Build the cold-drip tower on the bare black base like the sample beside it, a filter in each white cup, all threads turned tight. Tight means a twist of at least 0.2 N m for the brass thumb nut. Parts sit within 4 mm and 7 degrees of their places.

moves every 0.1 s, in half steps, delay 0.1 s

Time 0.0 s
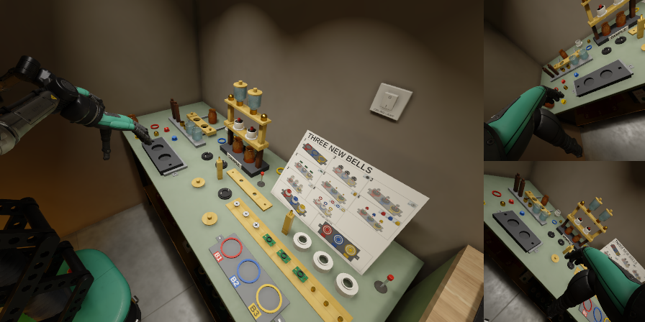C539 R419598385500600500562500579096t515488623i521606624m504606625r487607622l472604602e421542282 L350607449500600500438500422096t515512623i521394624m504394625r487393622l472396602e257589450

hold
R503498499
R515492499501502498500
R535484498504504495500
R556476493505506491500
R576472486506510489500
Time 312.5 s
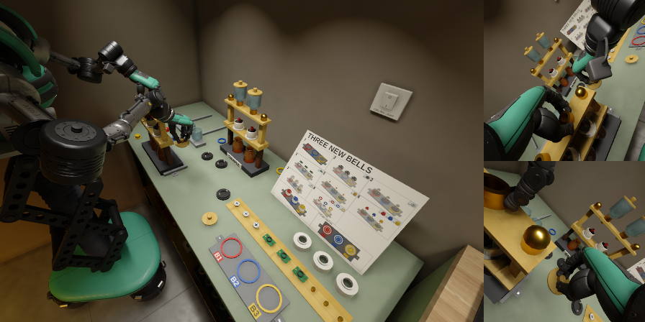C539 R447621434501600500562500579007t515533624i524554626m506556625r490543556l478541551e428561330 L415597456501600500401501489020t515473625i525440626m506436625r490457556l478459551e331581507

hold
L498500499t500491498i498506498m500504499
Lt500497499i499502499m500501499
Lt500501500i500499500m500499500
L499498502t500501500m500499500
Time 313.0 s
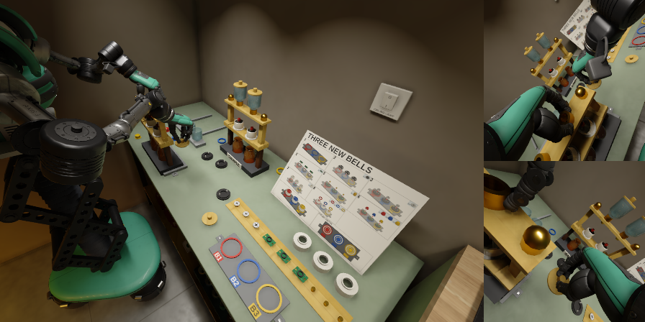C539 R447621434501600500562500579007t515533624i524554626m506556625r490543556l478541551e428561330 L415597456501600500401501489022t514474625i524439626m506435625r490457556l478459551e331581507

L500484500t501502500i500498500m500498500
Rt500508498 L501470503t500502500i500497500m500497500
L502460511t500505500i500493500m500495500r500501501l500501501
L505462527t500501500m500498500r500501504l501502503
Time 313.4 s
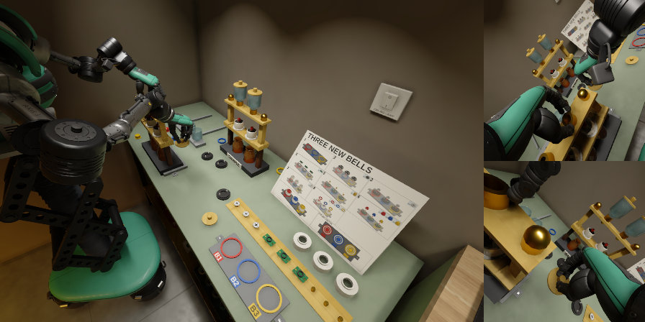C539 R447621434501600500562500579007t515533624i524553626m506556625r490543556l478541551e428561330 L415593456501600500401501489027t515476625i524436626m506432625r490457556l478459551e332580507

L512476554t500506500i499491500m500494500l501502505
L519492580t500510500i499488499m500489500r500501507
L527508594t500515500i499485499m500484500
L534520596t500517500i500483500m500483500r500501505l500500502
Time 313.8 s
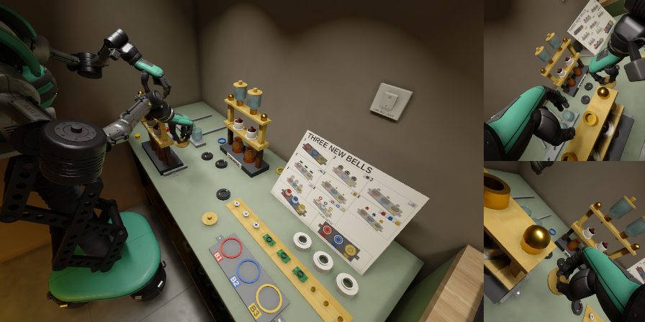C539 R447621434501600500562500579007t514533624i524553626m506556625r490543556l478541551e428561330 L418589469501600500401501489045t515484625i524424626m506423626r490459562l479461556e330577510

L538530596t500510500i500488500m500490500r500500502l500500502
L542534593500498500500m500495500r500500502
L541540588l500500502e495492507
L539546588
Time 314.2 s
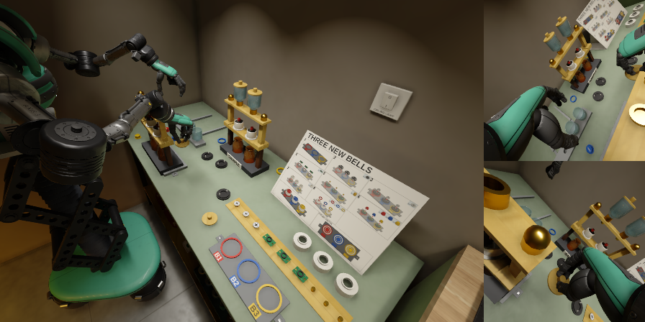C539 R447621434501600500562500579007t514533624i524553626m506556625r490543556l478541551e428561330 L427596489500600499401500489072t514497625i524410626m506410626r490459566l478461558e326576513

L535554584
L528564577l501500501
L523574564
L516584549502500501500
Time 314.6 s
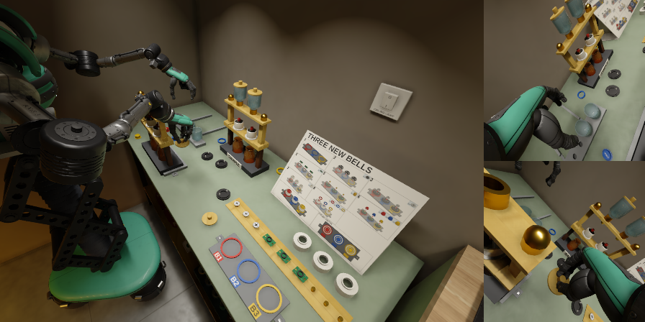C539 R447621434501600500562500579007t514533624i524553626m506556625r490543556l478541551e428561330 L434608506500600499401500489072t514497625i524409625m506410626r490459566l479461559e327576513

L511594534
L507602522
L504600512
Rt502509498 L502592505
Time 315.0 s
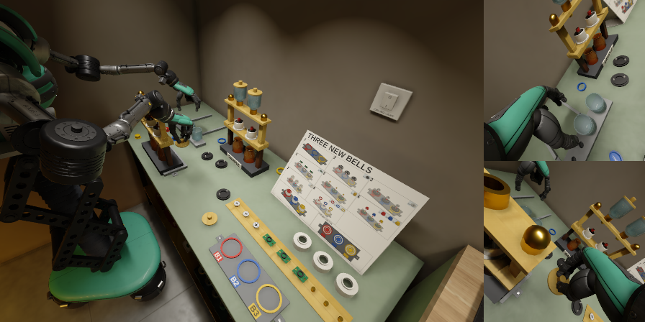C539 R447621434501600500562500579007t514533624i524553626m506556625r490543556l478541551e428561330 L436628513500600499401499489072t514497625i524409625m506410626r490459566l479461560e328580510

L500572500
L498550499
L501524498
hold
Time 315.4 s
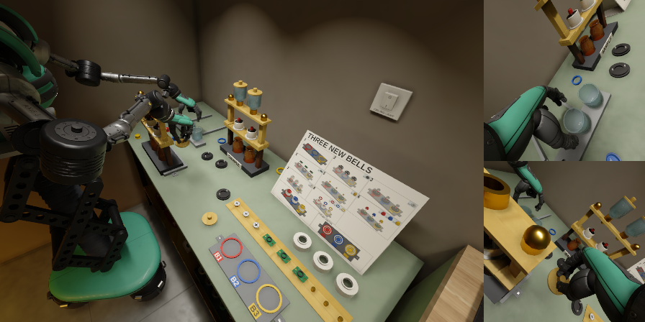C539 R447621434501600500562500579007t514533624i524553626m506556625r490543556l478541551e428561330 L437641514500600499401500489072t514497625i524409625m506410626r490459566l479461560e328584506

hold
hold
L498514499t501497500i500505500m500505500
L499530497500498500500
L499536497t500497500i500505500m500505500
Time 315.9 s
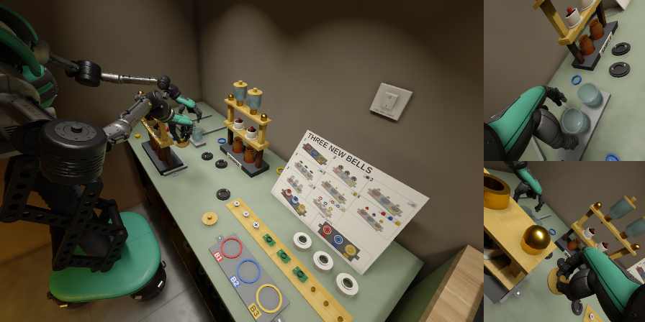C539 R447621434501600500562500579007t514533624i524553626m506556625r490543556l478541551e428561330 L437643514500600499401500489071t515496625i524410625m506411626r490459566l479461560e329585505

L499532497t500497500i500505500m500505500
L499520497502500501500t500497500i500505500m500505500
Lt500497500i500505500m500505500
Lt500496500i500505500m500505500
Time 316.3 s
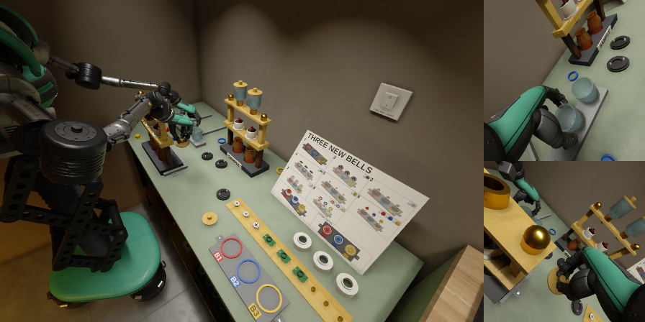C539 R447621434501600500562500579007t514533624i524553626m506556625r490543556l478541551e428561330 L436650513500600500401500488060t515492625i524417625m506418626r490459566l479461560e329587503

Li500505500m500505500
Lt500496500i500505500m500506500
Lt500501500i500505500m500502500
Lt500499500i500501500
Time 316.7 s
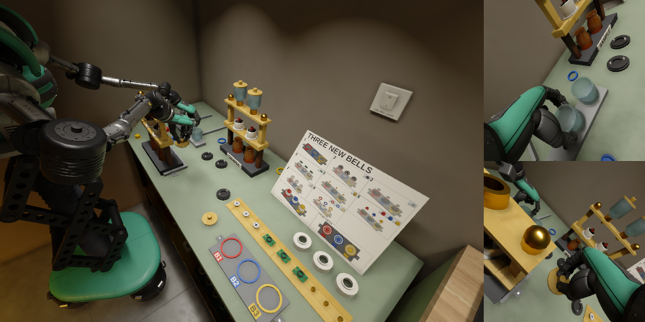C539 R447621434501600500562500579007t514533624i524553626m506556625r490543556l478541551e428561330 L437649513500600500401500488052t515490625i524423625m506423626r490459566l479461560e330586503

Lt500494500i500501500m500502499r500500499l500500499
Lt500489499i500503499m500504498r500500497l500500497
Lt501487499i499505499m500506498l501500497
Lr500500497
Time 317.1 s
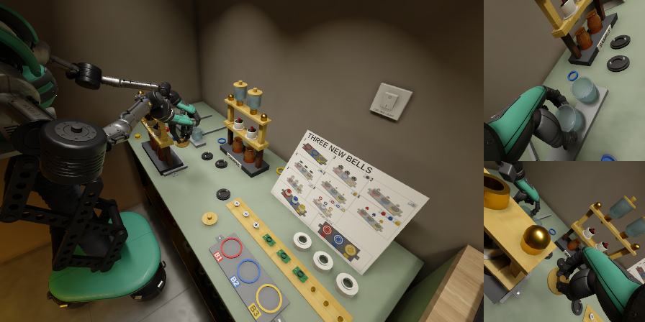C539 R447621434501600500562500579007t514533624i524553626m506556625r490543556l478541551e428561330 L437649513500600500401500488050t515489625i524424626m506423625r490459565l479461559e330586503

Lt501488499i499507499m500507499r500500497l501499497
L500496500
L500482500r500500497
L500464500r500500497l500500498e494488515
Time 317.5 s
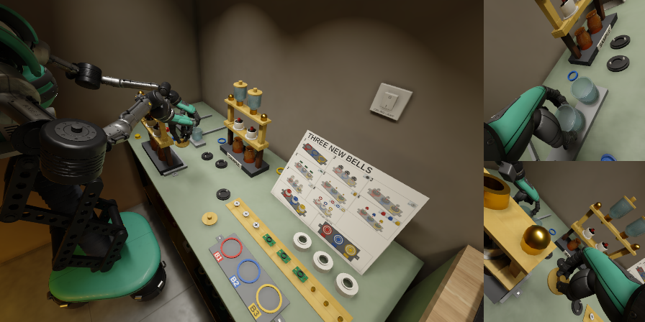C539 R447621434501600500562500579007t514533624i524553626m506556625r490543556l478541551e428561330 L436649513500600500401500488049t515488625i524424625m506424625r490460561l479460555e330586503

L500440500e491480522
L500420500r500499497l500500498
L499402497
L496394494
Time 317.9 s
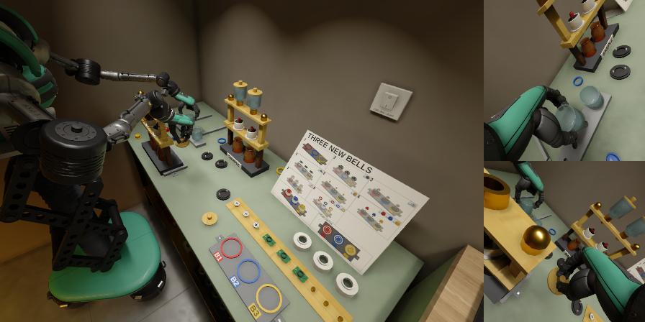C539 R447621434501600500562500579007t514533624i524553626m506556625r490543556l478541551e428561330 L436635513500600500401500488049t515488625i524424625m506424625r490459558l479460552e328583507

L494392493r500499498l500499499
L492392488
L487394482
L482396474r499499499l500499499
